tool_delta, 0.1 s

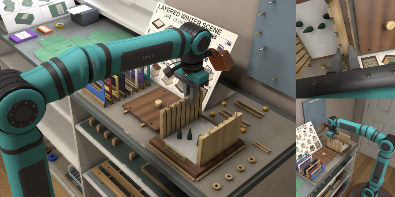R 134 739 1026, 1 100 1, -65 0 76, 14. Base. Camera 875, 0 58 81, 100 1 0

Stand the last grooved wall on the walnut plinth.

R498500503500502500486 B500500500
